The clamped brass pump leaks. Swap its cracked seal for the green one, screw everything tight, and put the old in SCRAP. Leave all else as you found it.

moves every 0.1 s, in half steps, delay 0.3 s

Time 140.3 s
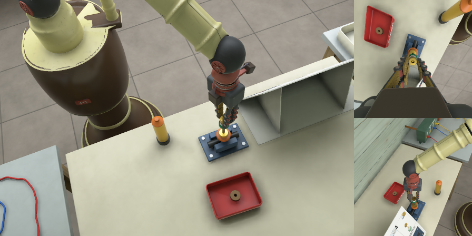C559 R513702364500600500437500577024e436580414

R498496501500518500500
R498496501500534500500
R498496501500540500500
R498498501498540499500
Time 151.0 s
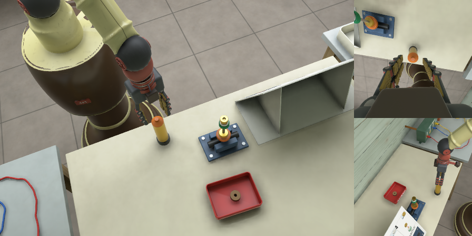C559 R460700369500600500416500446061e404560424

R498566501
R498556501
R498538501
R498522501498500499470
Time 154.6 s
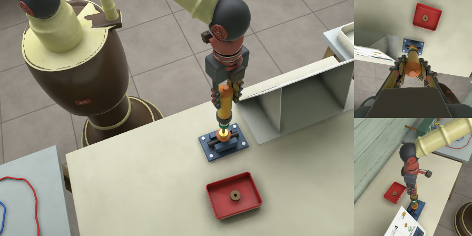C559 R513676364500600500416500446038e430571418

R498498499
R498508499
R498518501
R498524501
R498524501
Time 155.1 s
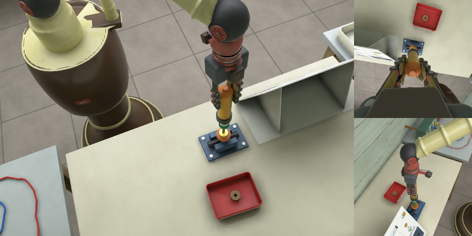C559 R513677364500600500416500446038e430571418

R498526501
R498528501
R498536501
R497544503
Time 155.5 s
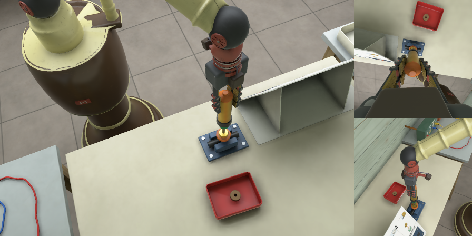C559 R513682364500600500416500446038e431573417

R497548503
R497546503
R497538503
R497528503
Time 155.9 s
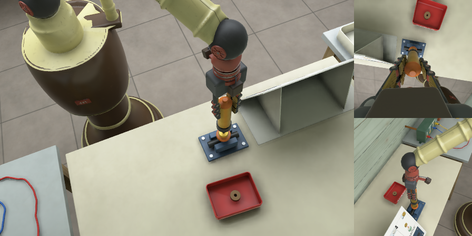C559 R513691364500600500416500446038e433576416

R498518501
R498512501
R498504501
hold
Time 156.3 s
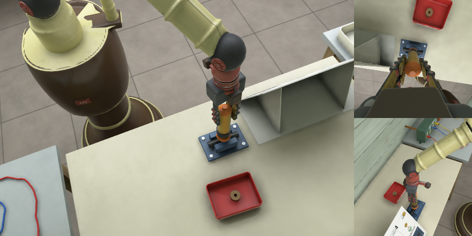C559 R513701364500600499416500446038e435579414

hold
R499500504
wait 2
R499500504501546498500
R499502504501592498500
R499502504501608498500
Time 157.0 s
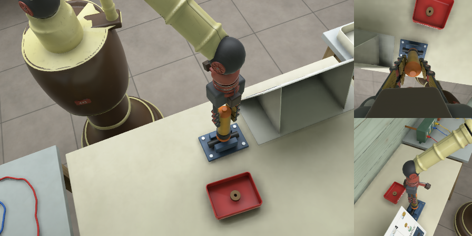C559 R513702364500600500416500446038e436580414

R499502502501610498500
R499502502501610498500
R499502502501610498500
R499502502501610498500
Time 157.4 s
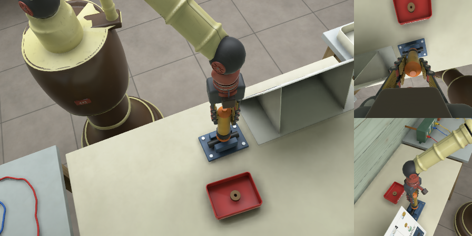C559 R513702364500600500400500497038e436580414

R499502502501610498500
R499502502499610498500
R499502502499610498500
R499502502499610498500
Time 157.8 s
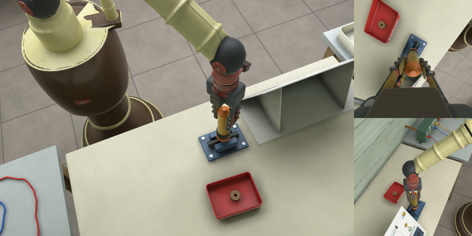C559 R513703364499600500430499572038e436581414

R499502502501604498514
R499502502500566500510
hold
hold
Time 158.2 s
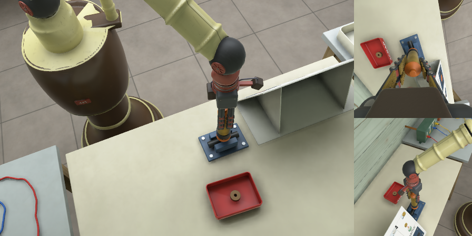C559 R513703364500600500506500600038e436581414

hold
hold
R498498501
hold
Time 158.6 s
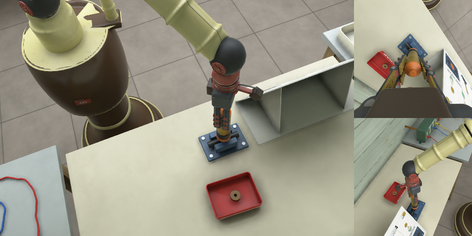C559 R513703364500600500534500594040e436581414

hold
hold
R498498501498454499500
R498496501498408499500
R497496503500392500500
